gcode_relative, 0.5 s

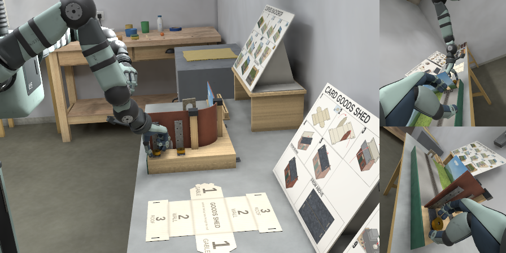R 486 -78 65, 3 10 -99, 73 68 10, 35, tips 13 16 104, 20 63 105, 5 63 105, -8 34 55. L 386 142 192, -6 -44 -89, -54 77 -34, 39, tips 13 -13 105, 20 -65 106, 5 -65 106, -8 -34 56. Base. Camera 547 -1292 590, 3 94 -35, 100 -6 -5

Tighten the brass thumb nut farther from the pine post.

T1 G91 G1 X0.2 Y-0.4 Z-0.6 A0.1 B-0.1 C26.4 S34.6
T2 G91 G1 X0.2 Y-0.1 Z-0.1
